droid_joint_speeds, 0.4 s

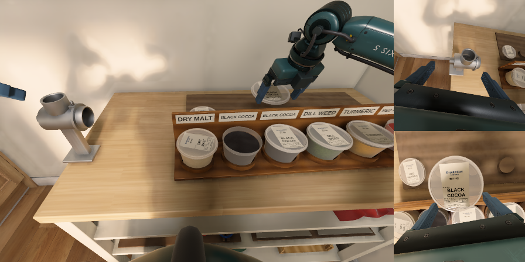R joints 101 50 -87 93 -93 86 34, 553 -258 990, 32 4 -95, 16 -99 1, 105. L joints 28 73 16 124 -99 95 23, 419 381 1090, 70 -10 -71, -14 -99 0, 110. Torso joints 312. Base. Head -2 41. Camera 113 -3 1248, 75 -3 -66, -4 -100 0

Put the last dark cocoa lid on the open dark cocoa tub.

[0.02, 0.20, 0.07, 1.00, -0.23, -0.07, 0.79, 0.13, 0.00, 0.00, 0.00, 0.00, 0.00, 0.00, 0.00, 0.00, 0.000, 0.000, 0.000, 0.000, 0.00, 0.00]
